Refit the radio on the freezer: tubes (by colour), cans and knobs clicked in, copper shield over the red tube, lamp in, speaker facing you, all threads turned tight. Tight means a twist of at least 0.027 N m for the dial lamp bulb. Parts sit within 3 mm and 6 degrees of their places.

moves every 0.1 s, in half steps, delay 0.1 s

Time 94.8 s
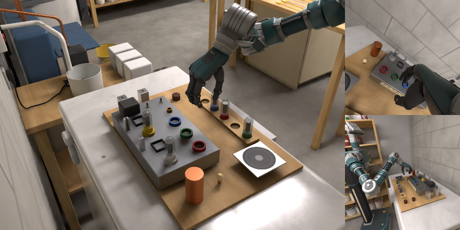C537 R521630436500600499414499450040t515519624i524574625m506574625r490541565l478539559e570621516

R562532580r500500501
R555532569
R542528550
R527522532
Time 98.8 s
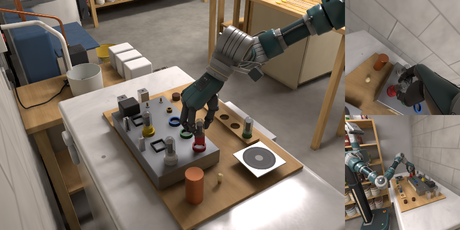C537 R514635410500600501413500450020t515530624i524565626m506564625r490542556l478542551e562624490

hold
R504502501497500501500
R504506501495500503500
R503510503494500504500
R501510503
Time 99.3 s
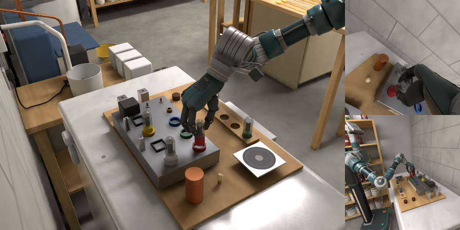C537 R514635410499600499413499450020t515530624i524565626m506564625r490542556l478542551e563625491

R502510501
R503510499
R503512499t502516496i498491497r500501500
R503512499t503525491i498486495m500488495
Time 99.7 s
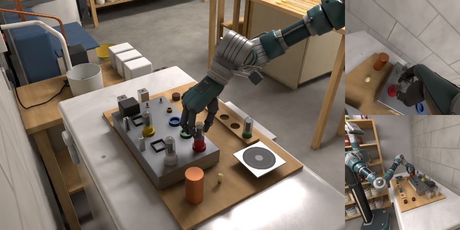C537 R514638410498600497413497450020t515530624i524565626m506564625r490542556l478542551e564627493

R504512499t504530488i498483494m500485493
R504512499t504532487i498482494m500484493
R504512499
R504516499500500500500
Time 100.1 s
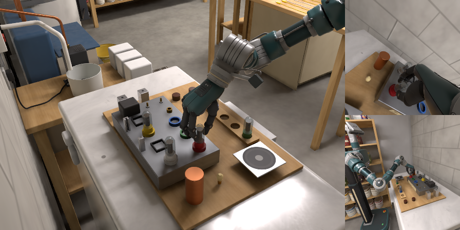C537 R514640410497600497413496450018t515531624i525564625m507564625r490543556l478542551e565628493

R504520499
R506524502
R506528502
R506532500t504532486i496484494
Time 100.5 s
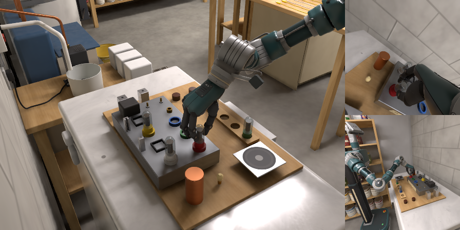C537 R514640410496600496413495450018t515531624i525564625m507564625r490543556l478542551e565628494

R501500498500500500500
R501500498501500498500
hold
hold
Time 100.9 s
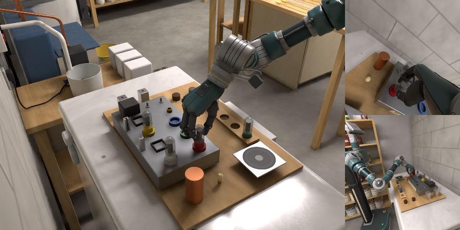C537 R514640410497600496413495450018t514531624i524564625m507564625r490543556l478542551e565628493

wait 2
R503500499t504531487i498485495m499486494
R503500499503500499500t502515495i499493498m499493497
R503498499t500499500i499500500m500499500
Ri499501500m500501500
R503496499t500499500i500502500m501502500
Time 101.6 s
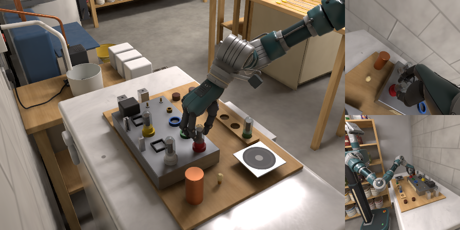C537 R514640410498600497413497450021t514529624i524565625m507565625r490543556l478542551e565628493

R504496499t500499500i500502500m500502500
R504490499t500497500i500503500m500503500
R503470499t500490500i500508500m500509500r500500503l500499501
R506444500t500491500m500508500r500500504l501497503
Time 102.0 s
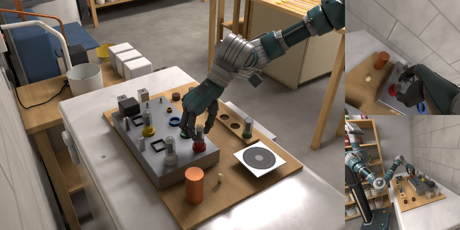C537 R514639410498600497413497450027t514527624i524569625m507568625r490543556l478542551e565628493

R527430513t501494500i500504500m500505500r500496505l501498506
R553436530503500499500r500498506l501499504
R579468548503500497500r500500503l500500502
R594502554m499499500r500501503l500500502
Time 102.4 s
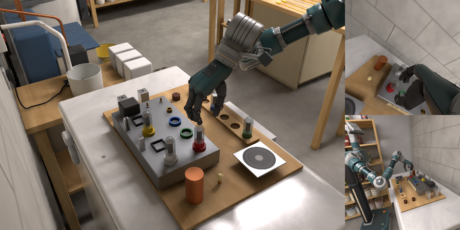C537 R520626414498600498413497450041t515519624i524574625m507575625r490540563l478540556e562624493

R600530559r500500502
R600538559503500499500r500499503
R594544554503500497500r500499501l500500502
R585544549r500500501
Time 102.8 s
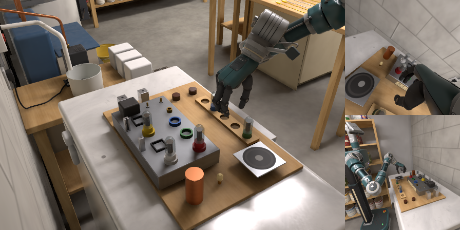C537 R539631426498600498413498450040t515519624i524574625m506574625r490540566l478540558e570628506

R564540536l501500501e544506559
R541532522503498499500e532500542
R520518509
hold
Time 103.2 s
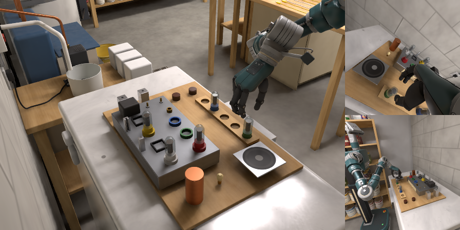C537 R550639433500600500413500450040t515519624i524574625m506574625r490541566l479540559e578630517

R503500499l500499501
hold
R503500499
hold
R503502499t500502500i500498500m500498500
R505516497t500503500i499498500l500500499
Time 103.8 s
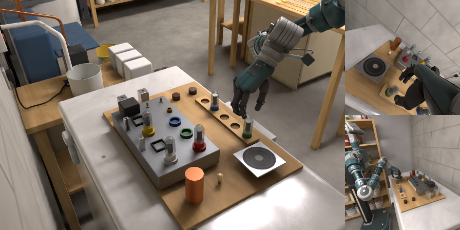C537 R551639433500600500414500450040t515519624i524574625m506574625r490541566l479539560e579631517

R505532497t500509499i499495499m500496499r500500498l500501498
R505546497t500501500i500499500m500499500r500499500l501500500
R503548499t500505499i500496499m500497499r500500499l501500499
R503542499t500499501i500499501m500499501r500500501l500500501
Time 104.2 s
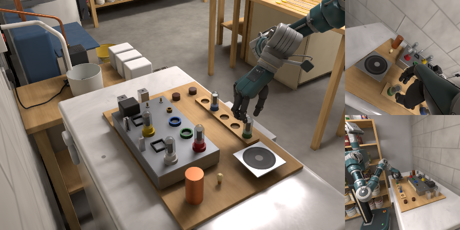C537 R551645433500600500414500450031t515525624i523570625m506571625r490540565l479539559e582632519

R503532499t500502500i500496500m500496500
R503516499t500502501i500496501m500496501l500500501
R503506499t500504500i500495500m500495500
Ri500495500m500495500
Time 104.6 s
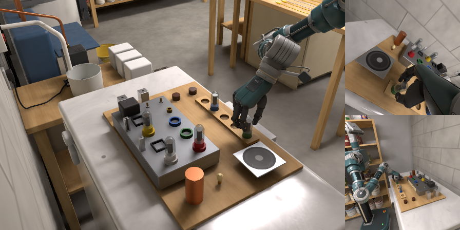C537 R551652433500600500414500450027t515526624i524567625m506567625r490540566l478539560e586634521

R503500499500502500500t500504500i500494500m500494500
Rt500502499i500498499m500499499
Rt501510497i499496498m500497498r500500498l500500498
Rt501516496i499494498m500494497r500500497l501500497
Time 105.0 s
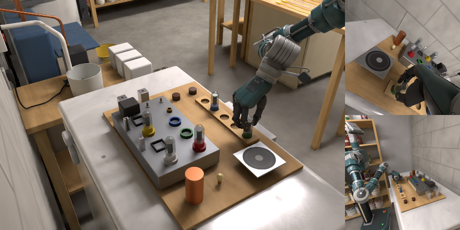C537 R551652433500600500413500450022t515527625i524563626m506564626r490540566l479539560e586634521

R498486499t501518495i499492498m500493497
R491466497m500492497r500500497l501501497
R467448491i498491497m500491497r500500497
R437446485l500500498
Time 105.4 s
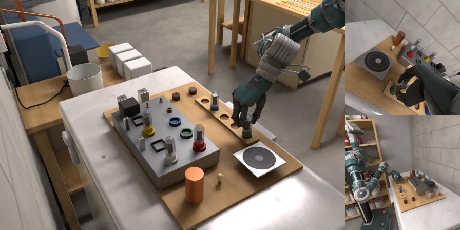C537 R550649433500600500413500450020t515529624i524563626m506564625r490540563l479539557e585633520

R410450480r500500497l500500498
R398456476
R398462476t502516495r500501497l500501498
R398464478
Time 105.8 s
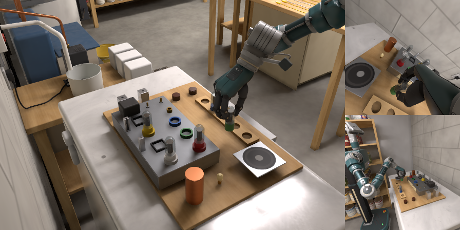C537 R534639429501600500413501450019t515529624i523563625m506564625r490540560l479540554e574629512

R399470479
R404476478r500501498l500501498
R422488482
R447502489
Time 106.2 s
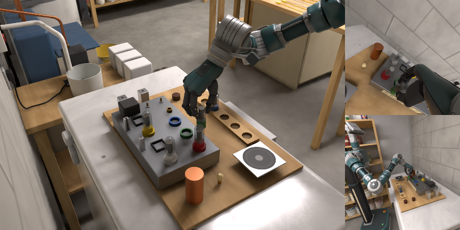C537 R513634425501600500413501450020t515529624i523563625m506564625r490541557l478541552e566624503

R473508493r499501499
R491506497
hold
hold
